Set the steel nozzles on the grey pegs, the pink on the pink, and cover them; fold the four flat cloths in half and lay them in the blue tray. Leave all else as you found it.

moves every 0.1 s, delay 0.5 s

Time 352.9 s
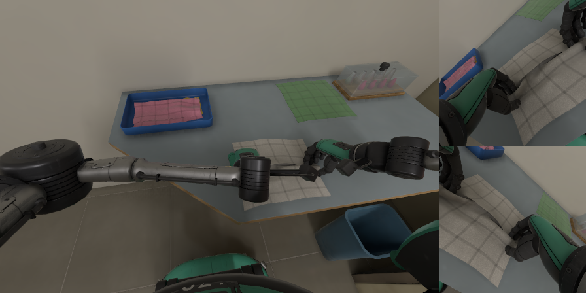C552 R569612319492600498471499596020t515530624i521564625m504565625r487563622l472565609e625513245 L521612311508600501501501400019t516470624i521436625m504436625r488437621l472435609e432563285 E491546

Rt501515494i499491497 Lt502479492i499511496m500506498
Rl500499500 Li499510496m500505498r500502500l500502500
Ri499490497m500497500r500499500 Lt502485493m500504499r500502500l500502500
Rt502514494i500488496r500498500l500498500 Lr500502500l500502500
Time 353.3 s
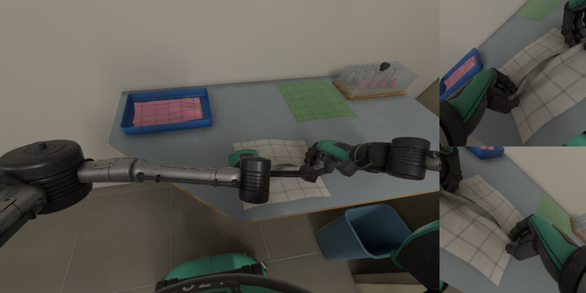C552 R569612318492600498471499596011t516534623i521559625m504562625r487559622l472561609e625512245 L521612311508600501501501400012t515466624i521439625m504439625r488440621l473438609e432563285 E491546

Rm500496500r500498500l500498500 Lt503485493i500512496m500504499r500502500l500502500
Rt502515494i499487496r500498500l500497500 Lt502484493
Rm501496499r500498500 Lt502484493m501504498
Rt502516493i499487495m501495498r500498500 Li499513496m501504499r500501500l500501500
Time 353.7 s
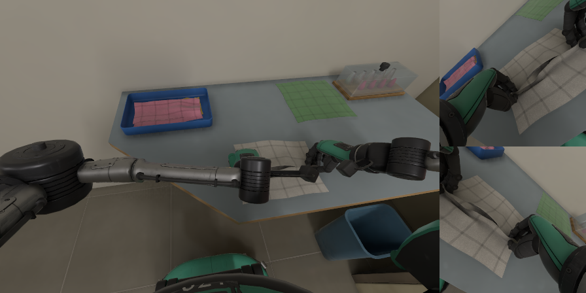C552 R569612318492600498471499596000t515544621i520557624m504557623r487555622l472558609e625512245 L521612311508600501501501400000t515457621i520443624m504444624r488445621l473443609e432564285 E491546

Rt503517492i499486494r500498500l501498500 Lt502484493
Lm500505498r500501500l500501500
Lt502483493i498514495m500505498r500502500l500502500
Lt502482492
Lm500506498
Re502504496 Li499515494
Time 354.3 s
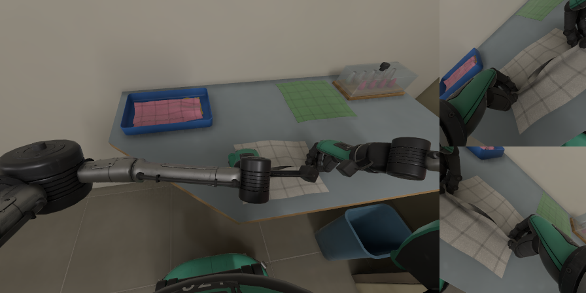C552 R569612318492600498471499596000t515544622i521555625m504555624r487551622l472553609e625512245 L521612311508600501501501400000t516456622i522443625m504445624r488448621l472446609e432563285 E491546

hold
R500500499e502507494 L500499499r500501500l500501500
R500499499 L499498500t503481491
R500496500m500495498 L499496500
R500493501 L500493501
R500491502 L500491501
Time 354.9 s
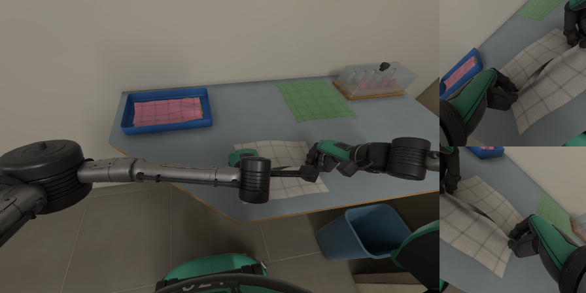C552 R569612318492600498471499596000t515544622i521555625m504555624r487551622l473552609e625513244 L521612311508600501501501400000t515456622i521443626m504446625r488449621l472447609e432563285 E491546

R499490501r500499500 L500490501
R499489501 L499490501
R499489502 L500489502
R500489503 L500489502
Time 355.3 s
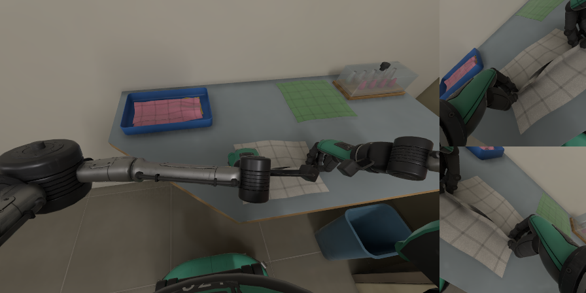C552 R569611318492600498471499596000t515544622i521555625m504554624r487551622l473552609e625513242 L521611311508600501501501400000t515456622i521443626m504446625r488450621l472448609e432563285 E491546

R500489503 L500489502
R499489503 L499489503e499492503
R499486504 L499486505
R498483506 L499483506
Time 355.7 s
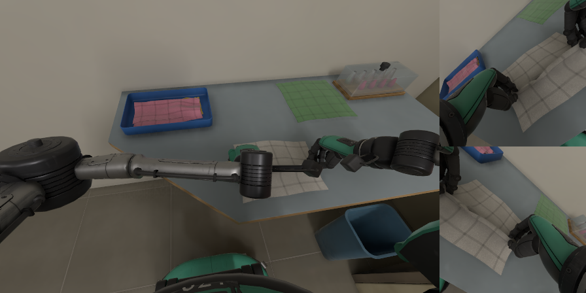C552 R569607319492600498471499596000t515544622i521555625m504554624r487550622l473552609e624511242 L521607311508600501501501400000t515456622i521443626m504446625r488450621l472448609e432562286 E491546

R498481507 L498481507
R498480508 L498480507
R498479508501500501500 L498480507
R498479508 L499479508
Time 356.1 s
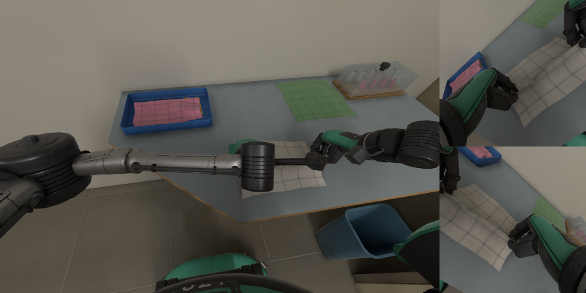C552 R569603320492600498471500596000t515544622i521555625m504554624r487550622l473552609e624508241 L521603312509600501501501400000t515456622i521443626m504446625r488450621l472448609e432560286 E491546

R498480508 L499480508
R498480508 L498480508
R496481509 L497481509e498489504
R494481511 L495481511e496488503
